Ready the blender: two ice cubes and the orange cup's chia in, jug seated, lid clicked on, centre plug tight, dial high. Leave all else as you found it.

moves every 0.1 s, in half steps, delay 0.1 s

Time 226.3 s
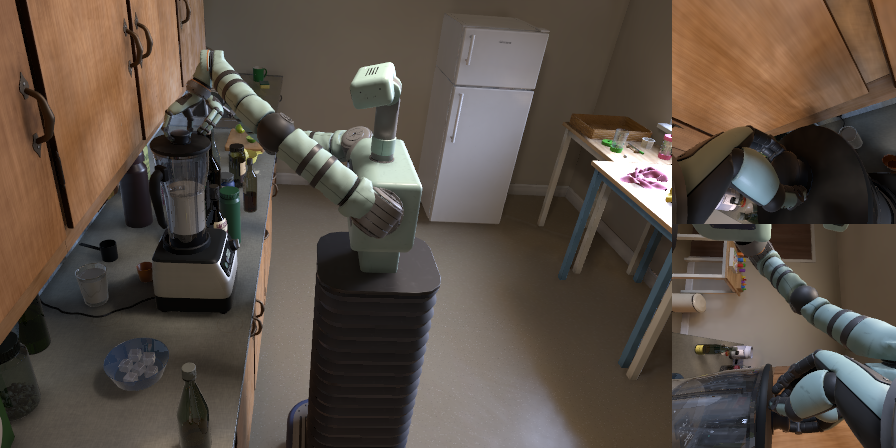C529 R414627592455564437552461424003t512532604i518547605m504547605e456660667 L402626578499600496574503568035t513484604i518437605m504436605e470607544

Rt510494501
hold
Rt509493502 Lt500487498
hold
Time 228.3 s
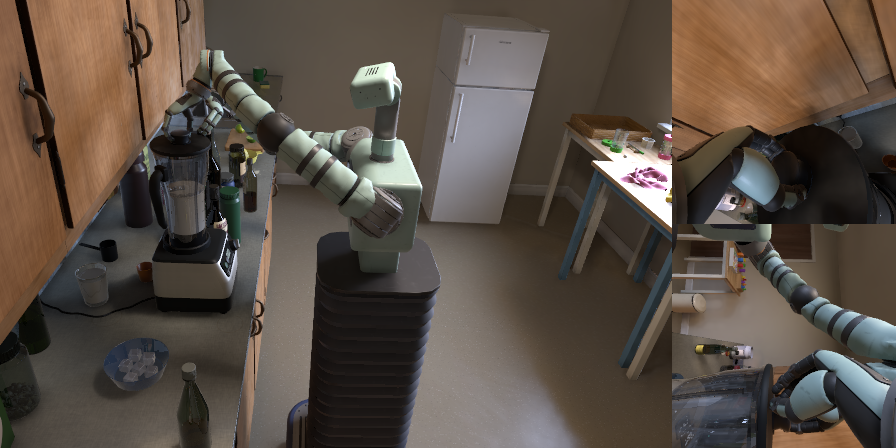C529 R414628592455564437552461424003t511532604i518547605m504547605e456660667 L402626578499600496574503568035t513483604i517437605m504436605e470607544

hold
hold
hold
hold
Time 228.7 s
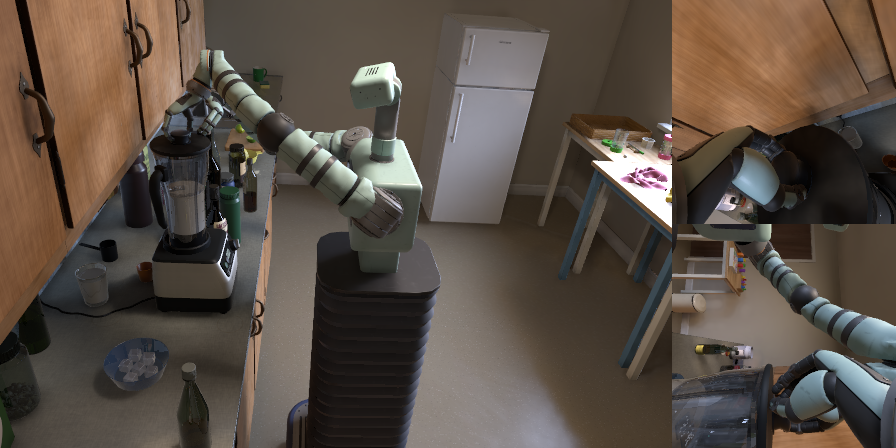C529 R414628592455564437552461424003t511532604i518547605m504547605e456660667 L402626578499600496574503568035t513483604i517437605m504436605e470607544

hold
hold
hold
Lt499490498
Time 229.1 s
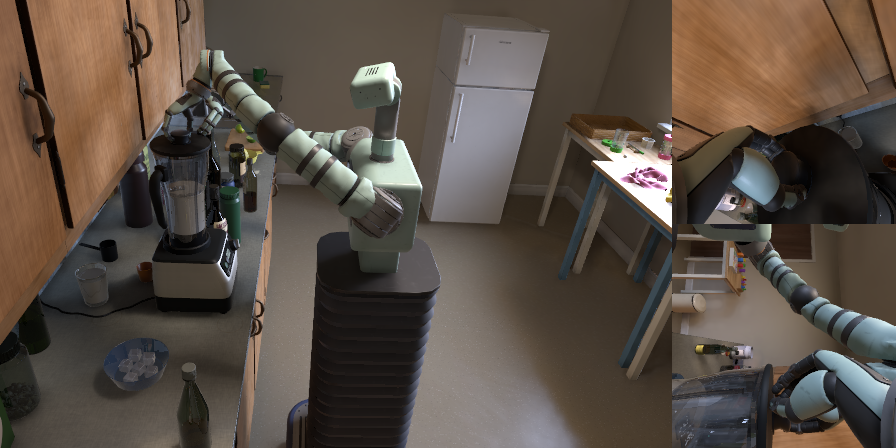C529 R414628592455564437552461424003t511532604i518547605m504547605e456660667 L402626578499600496574503568035t513483604i517437605m504436605e470607544

hold
hold
Rt509494502 Lt499489498
Rt509494502
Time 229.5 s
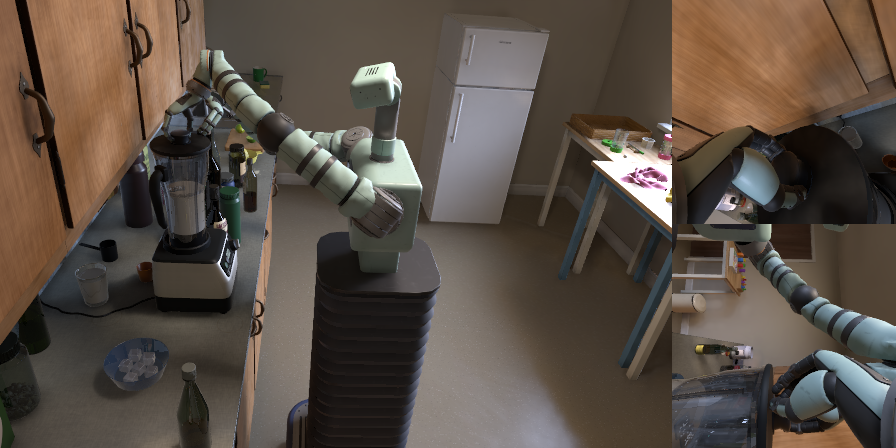C529 R414628592455564437552461424002t511532604i518547605m504547605e456660667 L402626578499600496574503568035t513483604i517437605m504436605e470607544

Rt509494502
hold
Rt509493502
hold
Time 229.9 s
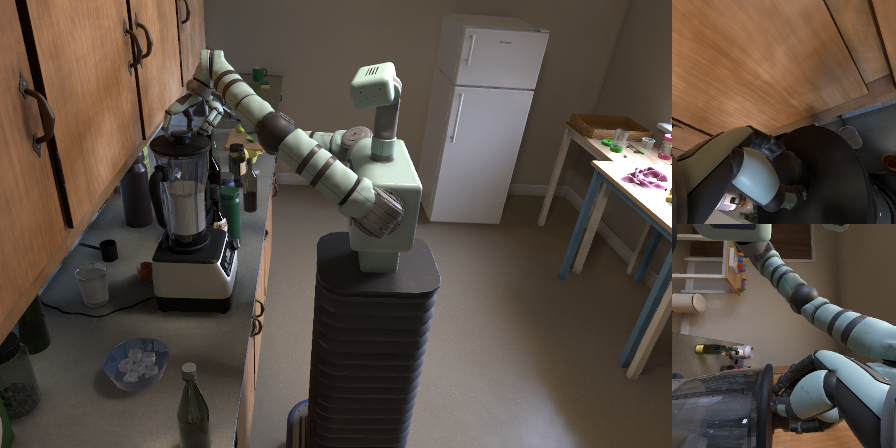C529 R414628592455564437552461424002t511532604i518547605m504547605e456660667 L402626578499600496574503568035t513483604i517437605m504436605e470607544

hold
hold
hold
hold
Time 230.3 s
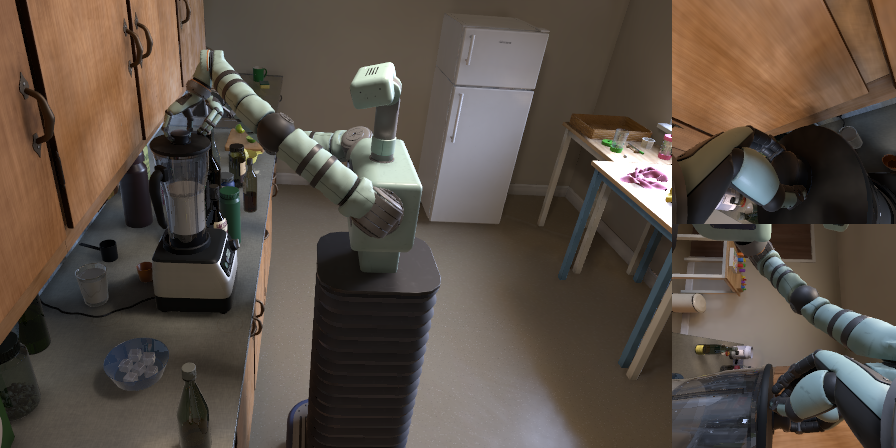C529 R414628592455564437552461424002t511532604i518547605m504547605e456660667 L402626578499600496574503568035t513483604i517437605m504436605e470607544

hold
hold
hold
hold
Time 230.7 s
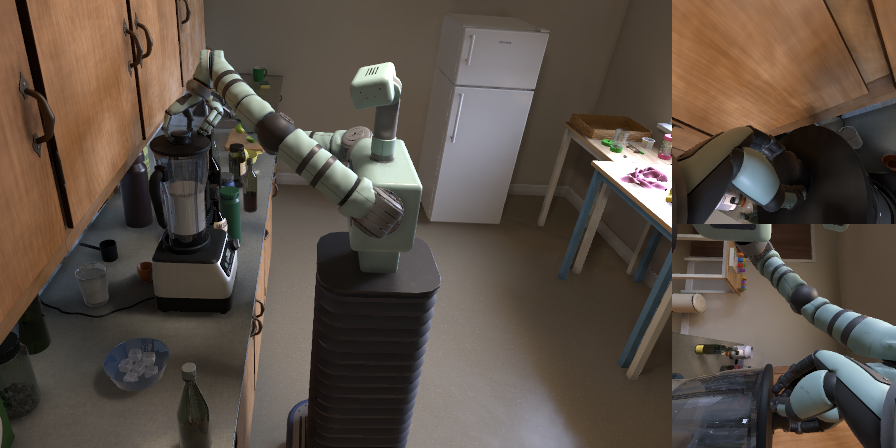C529 R414628592455564437552461424002t511532604i518547605m504547605e456660667 L402626578499600496574503568035t513483604i517437605m504436605e470607544

hold
Rt508493502
hold
hold
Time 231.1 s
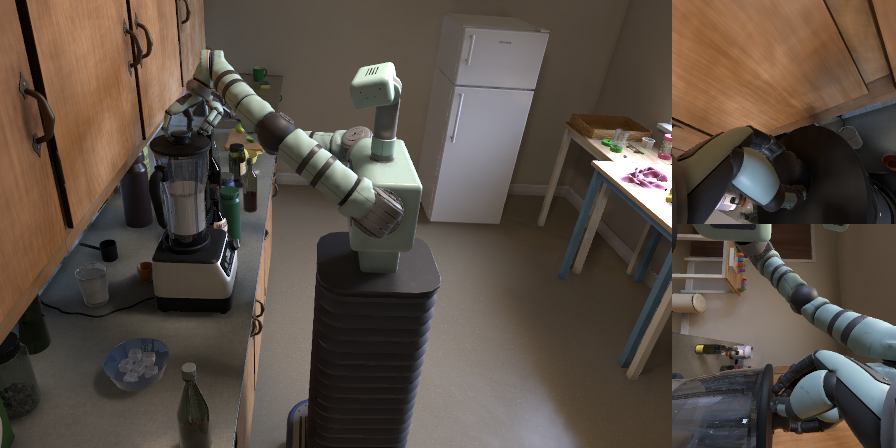C529 R414628592455564437552461424002t511532604i518547605m504547605e456660667 L402626578499600496574503568035t513483604i517437605m504436605e470607544

hold
hold
hold
hold
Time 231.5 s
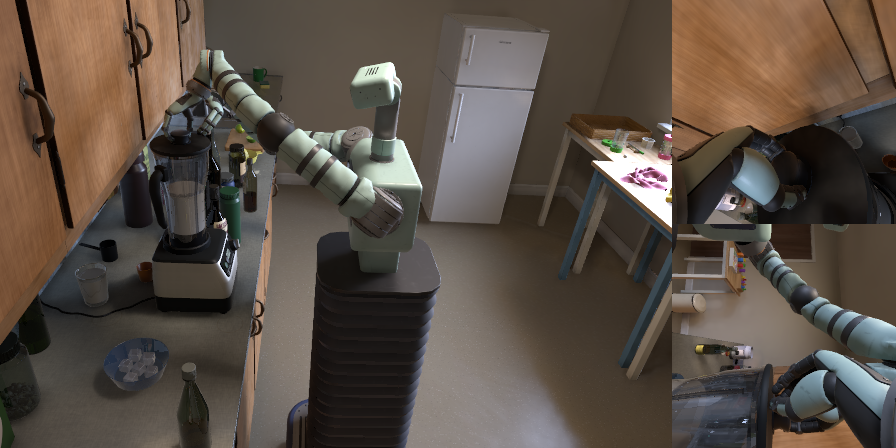C529 R414628592455564437552461424002t511532604i518547605m504547605e456660667 L402626578499600496574503568035t513483604i517437605m504436605e470607544

hold
hold
hold
hold
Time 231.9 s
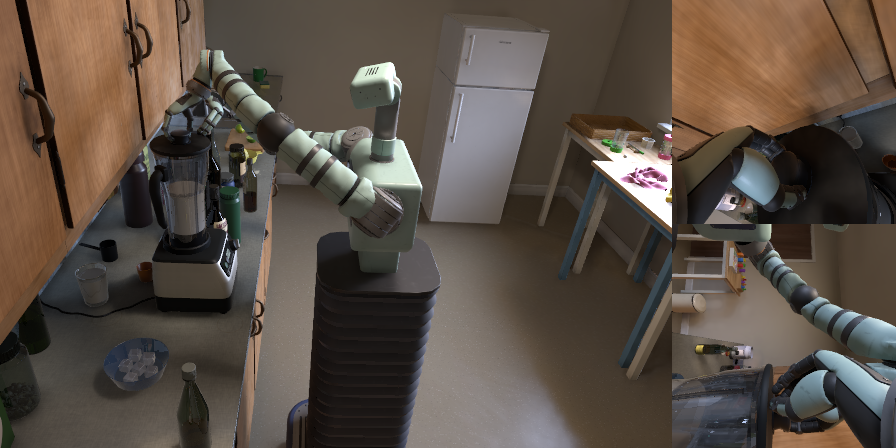C529 R414628592455564437552461424002t511532604i518547605m504547605e456660667 L402626578499600496574503568035t513483604i517437605m504436605e470607544

hold
hold
L503500497500520500500t500485497i500511498m500506499
L505500497500546500500t501473492i499518496m500510498
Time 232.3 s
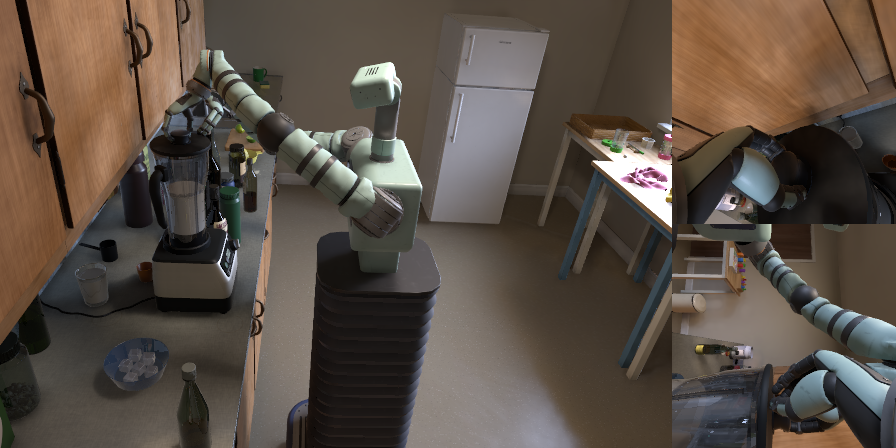C529 R414628592455564437552461424002t511532604i518547605m504547605e456660667 L402626578499600496575503566034t513483604i517437605m504436605e469606542

L506502495501568498500t503463485i499525492m501514496
L506502495501584498500t503464486
L506500494500590500500t503467487i500524493
L506500494502592501500t502470489i500522494m500513497e473556426
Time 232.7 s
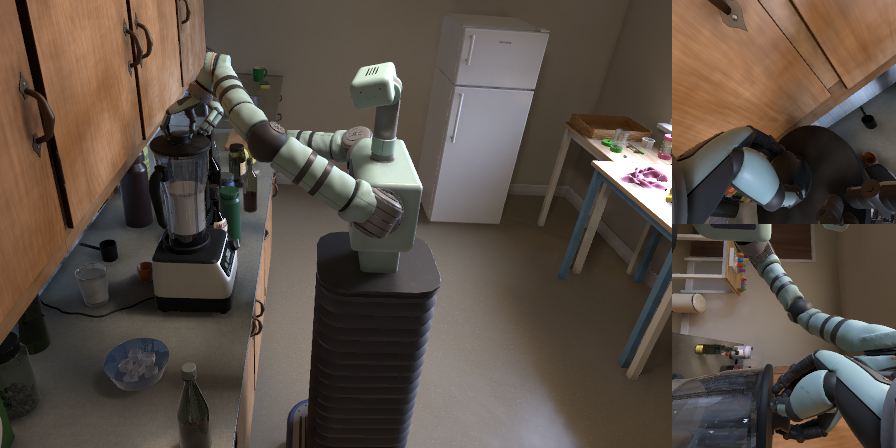C529 R414628592455564437552461424002t511532604i518547605m504547605e456660667 L403626579498600497598503518033t513482604i517437605m504436605e465610522

L506500494503592499500t501474491i500519495m500511497
Rt508493502 L504500493501592498500t501478493i499516496m500510497
L504500493500592500500t501482495i499514497m501509498
L504500493500592500500t500484496i499513497m501508498
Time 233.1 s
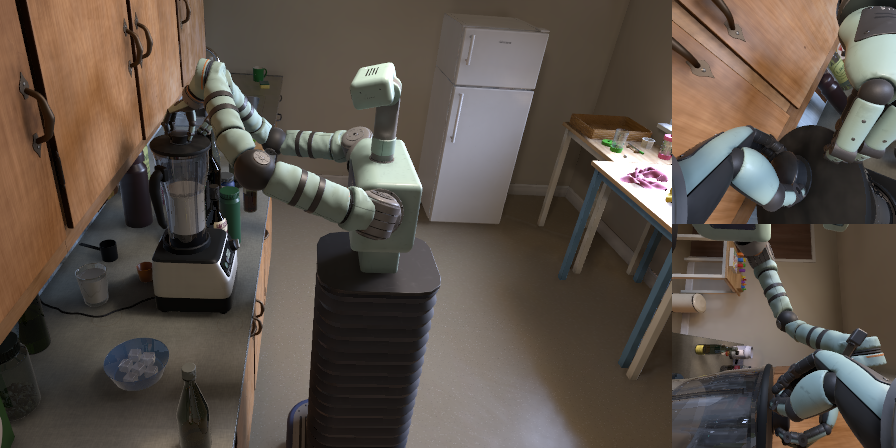C529 R414628592455564437552461424002t511532604i518547605m504547605e456660667 L404626578497600499591503458033t513482604i518437605m503435605e461620514

L502500492501592498500t500485496i499512497m501507498
L502500494501590498500t498485497i499512498
L504500495500578500500t497483495i500514497m501508498
L502500492500562500500t495475492i500519495m501510497
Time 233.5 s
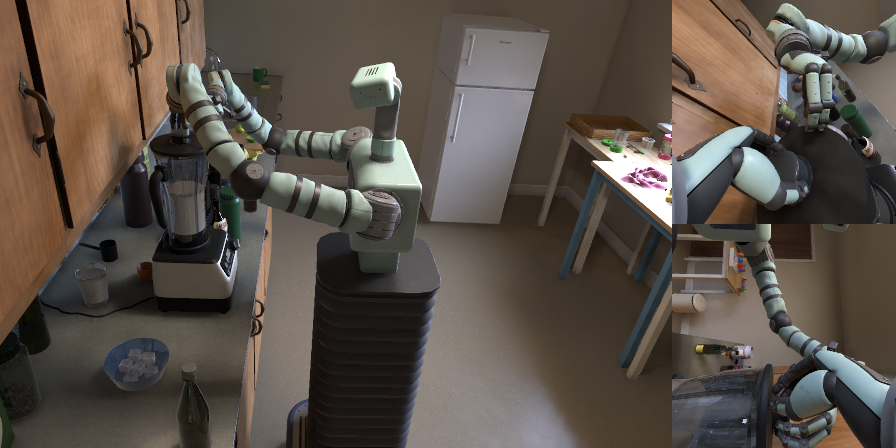C529 R414628592455564437552461424002t511532604i518547605m504547605e456660667 L404626578497600502543503410033t518482604i517437605m504436605e459625517

L500500494500536500500t493476492m501511497
Rt509493502 Lt492478493i500515496
Lt493480494i500512498
L499500497t493483495i500510498m500509498
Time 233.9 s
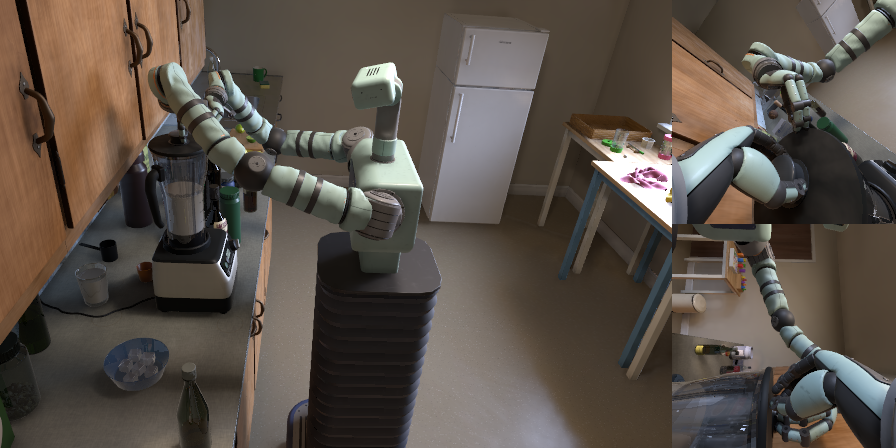C529 R414628591455564437552461424002t512533604i518547605m504547605e456660667 L404627577497600503516503401028t517479604i517441605m504436605e459623524

Lt492486496i500508498m500507498
Lt491490497i500505499m501506499
Lt491493498i500503499m501505499
Rt508491502 Lt492495498i500502499
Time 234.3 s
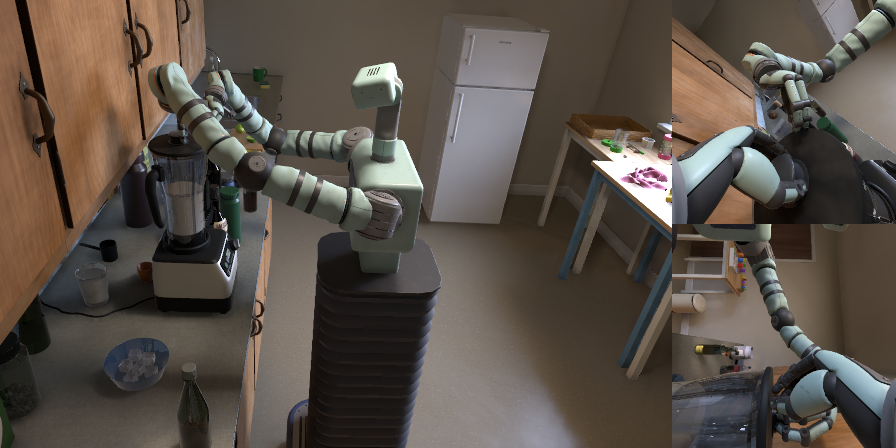C529 R414628591455564437552461424001t512533604i518547605m504547605e456660667 L405627577497600503516503401029t516480604i518441605m504436605e459623524

hold
L499500497500502500500t492490497i499506499m500507498
Lt493482495i499510498m500509498
Rt507490502 Lt493480494i500511497m501510497
